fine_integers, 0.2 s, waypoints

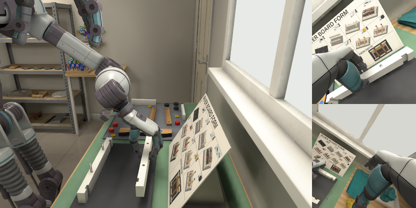R 498 -462 533, 0 0 -100, 100 0 0, 119, tips 21 -14 152, 30 130 154, 6 130 155. L 624 -185 98, 1 2 -100, -100 2 -1, 18, tips 21 -38 153, 34 -76 154, 9 -76 155. Base. Camera 699 -873 561, -5 93 -36, 100 5 -1
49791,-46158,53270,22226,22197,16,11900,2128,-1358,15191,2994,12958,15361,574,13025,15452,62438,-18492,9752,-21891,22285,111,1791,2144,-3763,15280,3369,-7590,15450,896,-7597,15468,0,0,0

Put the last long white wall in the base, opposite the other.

49762,-46142,53232,22228,22201,13,11900,2124,-1353,15192,2996,12954,15362,572,13023,15453,62381,-18503,7883,-21898,22293,114,299,2453,-6461,14373,3145,-6147,14954,794,-6154,14839,-10,11,0
